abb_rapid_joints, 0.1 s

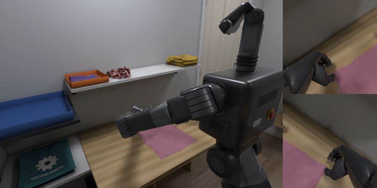R joints 47 29 -59 73 40 -48 37, 592 -154 850, -1 17 -98, 99 10 1, 30, tips 15 26 124, 21 70 125, 4 71 125, -13 72 121, -28 74 109. L joints 58 31 -78 72 45 -41 50, 594 132 850, -1 -19 -98, -99 11 -1, 30, tips 15 -26 124, 21 -70 125, 4 -72 125, -13 -72 121, -28 -74 109. Torso joints 390. Base. Camera -305 628 1493, 81 -47 -35, -52 -85 -5
T_ROB_R: MoveAbsJ [47.0,29.5,-58.7,72.5,40.1,-47.8,37.5], vmax, fine, tool0;
T_ROB_R: g_MoveTo 30.0;
T_ROB_R: Set_thumb [15.2,25.8,123.7];
T_ROB_R: Set_index [20.9,70.3,125.3];
T_ROB_R: Set_middle [3.8,71.4,125.2];
T_ROB_R: Set_ring [-12.7,71.9,121.5];
T_ROB_R: Set_little [-27.7,74.1,109.3];
T_ROB_L: MoveAbsJ [57.6,30.6,-78.2,71.5,45.1,-40.6,49.5], vmax, fine, tool0;
T_ROB_L: g_MoveTo 30.4;
T_ROB_L: Set_thumb [15.2,-25.6,123.8];
T_ROB_L: Set_index [20.8,-70.0,125.4];
T_ROB_L: Set_middle [4.1,-72.2,125.3];
T_ROB_L: Set_ring [-12.6,-72.1,121.4];
T_ROB_L: Set_little [-27.8,-74.1,108.7];
Set_torso [389.9];
Set_base [0.0,0.0,0.0];

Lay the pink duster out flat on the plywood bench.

T_ROB_R: MoveAbsJ [48.3,29.2,-59.8,74.6,36.8,-51.7,38.5], vmax, fine, tool0;
T_ROB_R: g_MoveTo 33.8;
T_ROB_R: Set_thumb [15.4,22.0,123.9];
T_ROB_R: Set_index [20.9,70.9,125.3];
T_ROB_R: Set_middle [3.8,70.6,125.2];
T_ROB_R: Set_little [-27.7,73.9,109.3];
T_ROB_L: MoveAbsJ [59.4,29.7,-79.3,73.6,41.4,-46.0,50.8], vmax, fine, tool0;
T_ROB_L: g_MoveTo 33.3;
T_ROB_L: Set_thumb [15.2,-22.6,124.0];
T_ROB_L: Set_index [20.8,-70.6,125.4];
T_ROB_L: Set_middle [4.1,-71.6,125.1];
T_ROB_L: Set_ring [-12.7,-71.5,121.5];
T_ROB_L: Set_little [-27.8,-73.9,108.7];
Set_base [0.1,0.2,0.0];
